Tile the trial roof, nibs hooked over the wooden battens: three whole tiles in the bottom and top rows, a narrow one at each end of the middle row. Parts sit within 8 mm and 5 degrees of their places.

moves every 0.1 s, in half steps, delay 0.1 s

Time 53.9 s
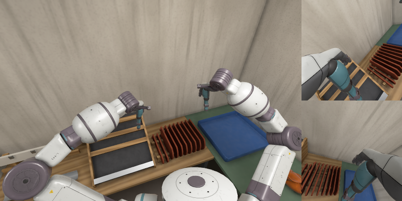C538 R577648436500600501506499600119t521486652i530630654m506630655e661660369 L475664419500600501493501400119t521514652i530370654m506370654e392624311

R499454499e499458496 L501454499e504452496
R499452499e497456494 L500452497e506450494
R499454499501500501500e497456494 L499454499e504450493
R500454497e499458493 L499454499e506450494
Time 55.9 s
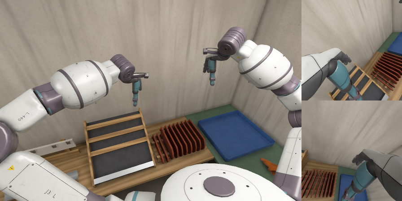C538 R577604435500600502506498600119t521486652i530630654m506630655e657613357 L475620419500600501493501400119t521514652i530370654m506370654e399569303

R501514510497500500500 L499510507497500500500
L499498504
hold
R499490493 L500492494
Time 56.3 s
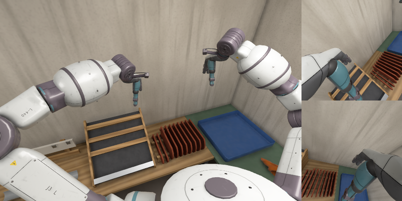C538 R577606438500600500506500600119t521486652i530630654m506630655e656613356 L475622421500600499493499400119t521514652i530370654m506370654e400568305

hold
B500499501
B500495503
B499489506
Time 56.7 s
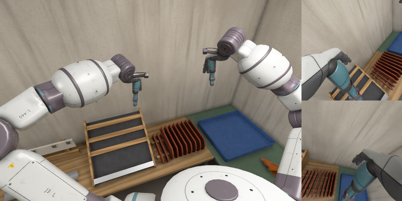C538 R577605437500600500506500600119t521486652i530630654m506630655e656613356 L475621419500600499493499400119t521514652i530370654m506370654e400568304

B499483509
B499478512
B498474515
B498470517
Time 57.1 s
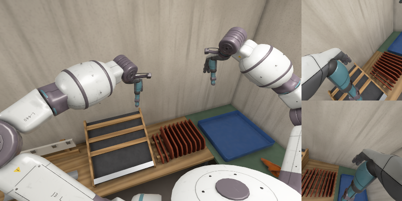C538 R579606438500600500503500600119t521486652i530630654m506630655e660613359 L478621418500600499496499400119t521514652i530370654m506370654e406568300

B498467519
B498464520
B498463521
B498463521
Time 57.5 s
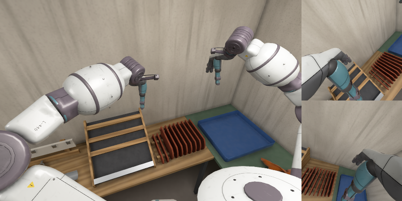C538 R584606438500600500498500600119t521486652i530630654m506630655e669613364 L484621412500600499502499400119t521514652i530370654m506370654e418568292

B498463520
B498464520
B498467519
R497500500 B498470517
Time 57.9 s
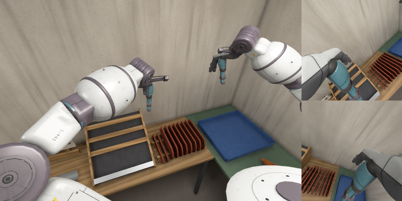C538 R590605439500600500492500600119t521486652i530630654m506630655e679613370 L492621407500600499508499400119t521514652i530370654m506370654e432568283

B499474514
B499479512
B499484509
B499489506
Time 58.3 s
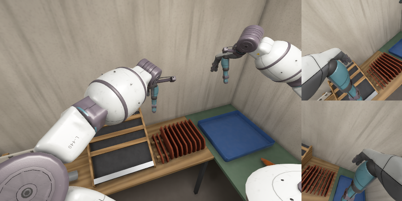C538 R593606441500600500488500599119t521486652i530630654m506630655e685613376 L497621405500600499512499401119t521514652i530370654m506370654e443568278

hold
hold
hold
hold
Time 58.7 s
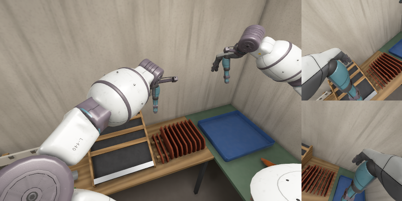C538 R594605440500600500487500599119t521486652i530630654m506630655e687613377 L498621404500600499513499401119t521514652i530370654m506370654e446568276

hold
hold
hold
hold
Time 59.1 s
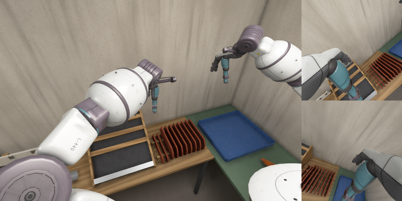C538 R593606441500600500487500599119t521486652i530630654m506630655e687613377 L497621404500600499513499401119t521514652i530370654m506370654e446568276

hold
hold
hold
R504500501 L503518508499492499500t500498501i500502501m500503500e496506516
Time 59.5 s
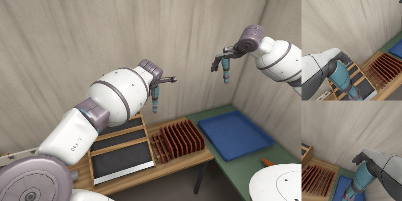C538 R593605440500600500487500599119t521486652i530630654m506630655e687613377 L497621404500600499513499401119t521514652i530370654m506370654e446568276

R509500503 L507540518499484499500t500494501i500506501m500506500e492514534
R514500506 L509566531497474497500t500491501i500509501m500509500e490520555
R520502508 L512580540499468496500t500490501i500510500m500510500e493520567
R528498511 L512588542497464494500t500490500i500510500m500511500e489530576
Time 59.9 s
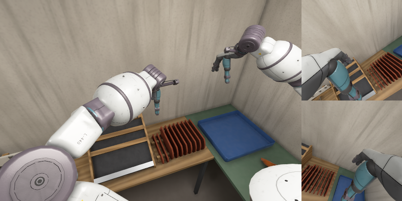C538 R595605441500600500487500599119t521486652i530630654m506630655e688613377 L498631408502600498526497404107t522506653i530379655m506377654e444570283

R534500511 L512588540497464494500t500489500i500510500m500511500e496530581
R540502511 L510588538496462496500t500489500i500510500m500511500e501532585
R543498511 L512580537497462497500t500489500i500510500m500511500e502536583
R548498514 L513580535499462496500t500489500i500511500m500511500e506536582
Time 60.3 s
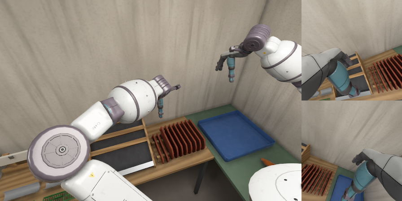C538 R603605443500600500487500599119t521486652i530630654m506630655e692615375 L501649417506600496551494414081t522493653i530392655m506391654e444576300

R551504517 L512584537497464494500t500490500i500511500m500511500e506544585
R554498517 L512580537499464496500t500491500i500511500m500511500e509542579
R555500518 L510582535497462494500t500491500i500511500m500511500e509552582
R558504518 L510582535496462496500t500491500i500511500m500511500e508560583
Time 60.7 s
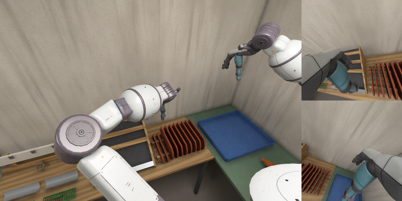C538 R614605447500600500487500599119t521486652i530630654m506630655e697616372 L503666424511599497572490432055t522481653i530405655m506405654e445585317

R561500518e516508496 L509580537496462496500t500491500m500511500e508570581
R561498518e525508483 L510578535499462496500t500490500i500506500m500505500e512566573
R560496517 L512576537499464496500t500501500i500502500m500501500e525548566
R561504515 L512582534496464496500t500494498i500508498m500503499e536536566
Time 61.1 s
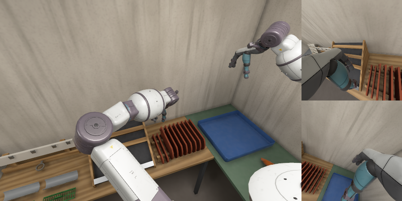C538 R626605451500600500487500599119t521486652i530630654m506630655e702619369 L506683432515599499588486455033t522470654i530416655m506416655e447598334

R562502517 L512582534496462496500t500499500i500502500m500502500e539534563
R562500519 L513582535499462496500t500499500i500501500m500501500
R557498519 L512580537499464496500t501490498i500505499m500503499e530554558
R551500517 L510580535497464494500t500499500i500499500m499500500e515588556
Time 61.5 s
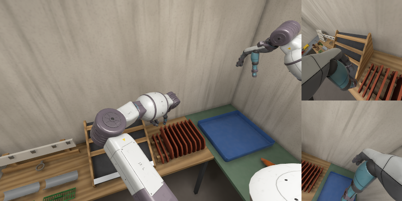C538 R639605454500600500487500599119t521486652i530630654m506630655e707621366 L509700440518598501596482480030t522469653i530419654m506418654e454606347

R545500514 L507580532497466494500t500499500i500501500m500501500e502620552
R540498511 L506574531499468496500t499503501i500496501m500499501e499628544
R537500511 L502556521500476497500e499594527
R530504510 L501530507
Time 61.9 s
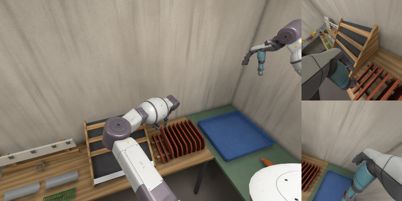C538 R648605457500600500487500599119t521486652i530630654m506630655e710622364 L510716446522598503598478505027t522466653i530419654m506418654e456628358

R517496503
hold
R500502497
hold
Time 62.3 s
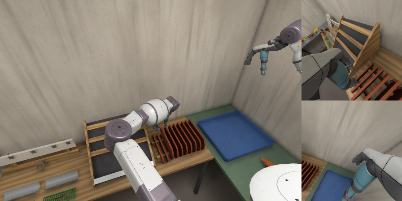C538 R652605458500600500487500599119t521486652i530630654m506630655e711622363 L511718447522598504597478507028t521466653i530418655m506418655e456633359

hold
hold
R500500503 L499500501
R499498501
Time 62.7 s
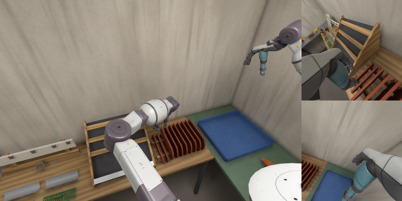C538 R651606459500600500487500599119t521486652i530630654m506630655e711623363 L510718447522598504597478507028t521466653i530418655m506418655e456634359

L500500500
hold
hold
R501502501
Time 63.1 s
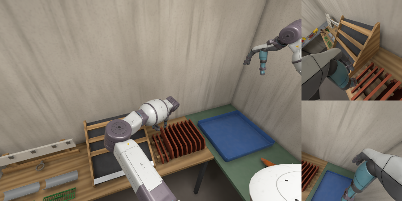C538 R651605459500600500487500599119t521486652i530630654m506630655e711622363 L510718447522598504597478507028t521466653i530418655m506418655e456634360

L499498501
L497496500
L493492499
L489488497501500501500
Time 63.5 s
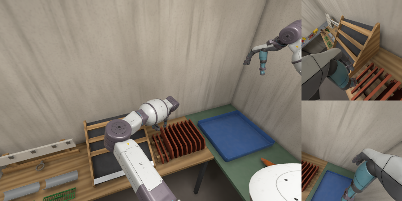C538 R651606459500600500487500599119t521486652i530630654m506630655e711623363 L510718447522598504597478507028t521466653i530418655m506418655e456633359

L483484497
L477480497504498501500e489480486
L473476496504498501500e487474482
L472472495503500503500e486470480
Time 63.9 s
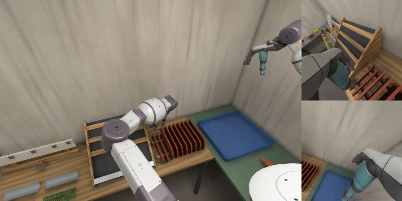C538 R651606459500600500487500599119t521486652i530630654m506630655e711623363 L506714447520598506598479507028t521466653i530418655m506418655e454631357

L469470492503500503500e484470479
L465468490504498504500e481470476
L459458490507498504500e480464469
L456458488506498503500e480464466
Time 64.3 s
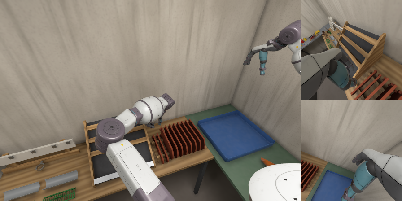C538 R651606459500600500487500599119t521486652i530630654m506630655e711623363 L499707445518598510598481507028t521466653i530418655m506418655e451625353

L453456485506498503500e479464465
L452456481504498504500e477462461
L450456479504498504500e476462456
L446450478506496503500e476458451
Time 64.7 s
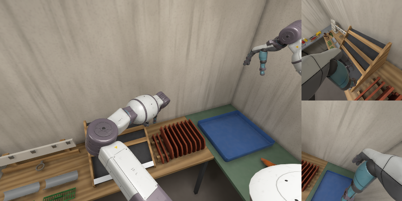C538 R651606459500600500487500599119t521486652i530630654m506630655e711623363 L489698442516598514598483508028t521466653i530418655m506418655e446617345

L446452472506496503500e474458446
L445454468506496503500e473464445
L447452465506498503500e471466441
L446450464507498501500e471466435
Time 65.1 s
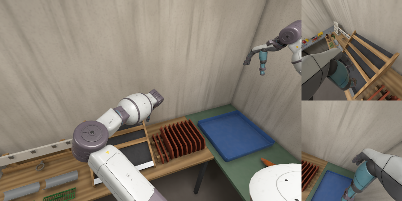C538 R651606459500600500487500599119t521486652i530630654m506630655e711623363 L477688436514597519598484509028t521466653i530418655m506418655e440609334

L447456459506496500500e473468434
L449456458506496500500e474470432
L450462454506496500500e473476431
L453464451507496499500e471480429
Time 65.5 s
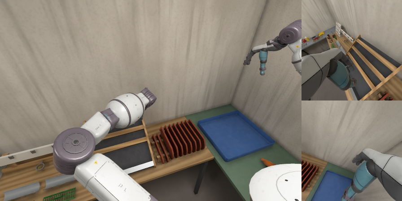C538 R651606459500600500487500599119t521486652i530630654m506630655e711623363 L466679428513596524598484511028t521466653i530418655m506418655e434602320

Re501496496 L456466451506496497500e474484427
L460468449507498496500e477486427
L464478448506498494500e474496427
L469478449506498494500e475500428
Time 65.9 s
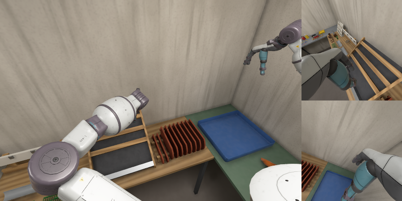C538 R651606459500600500487500599119t521486652i530630654m506630655e711622363 L457672417515594529597481512028t521466653i530418655m506418655e429599304

L473478451506498494500e478500428
L477486449506500494500e477508429
L483492449507500493500e477516432
L488492452507500490500e480518435
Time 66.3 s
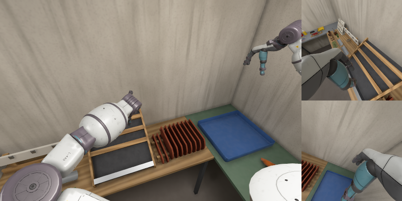C538 R651606459500600500487500599119t521486652i530630654m506630655e711622363 L452668407519592534596475511028t521466653i530418655m506418655e423600289

L493496453506502491500e480520435
L497500458506504491500e481526442
L503500460507504490500e483528444
L508504463506504489500e483532449
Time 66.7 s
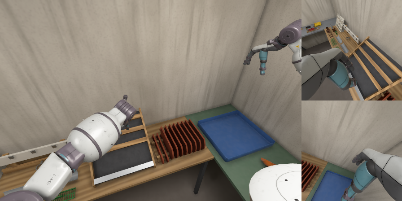C538 R651605459500600500487500599119t521486652i530630654m506630655e711622363 L451667397526588539595468508028t521466653i530418655m506418655e419605275

L514504466506504489500e484534456
L517506469506506489500e487534462
L520506472507506490500e487536462
L522506474507506490500e487540468
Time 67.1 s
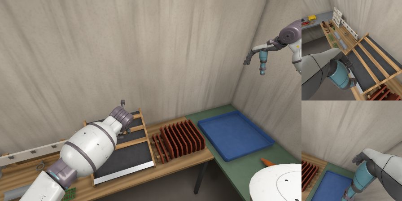C538 R651605459500600500487500599119t521486652i530630654m506630655e711622363 L455668390535584542592461503028t521466653i530418655m506418655e415612265

L525506477506506491500e487540473
L528506480504508490500e489538477
L530506481504508490500e490532476
L531506483506508491500e491534480
